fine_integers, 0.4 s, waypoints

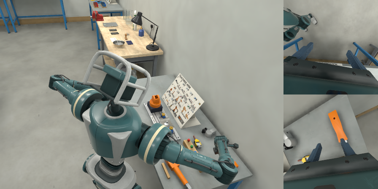R 498 -490 876, 33 -20 -92, -74 -67 -12, 62. L 300 344 930, 1 0 -100, 71 70 0, 110. Base. Camera -442 -434 1956, 66 42 -62, 56 -82 5
49765,-48970,87638,27609,-12652,6054,6197,30015,34358,93046,12054,28948,-9,11000,0,0,0

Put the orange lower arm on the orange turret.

49553,-53965,84838,27862,-9708,6132,6197,30030,34367,92969,12055,28952,-9,11000,9,32,4
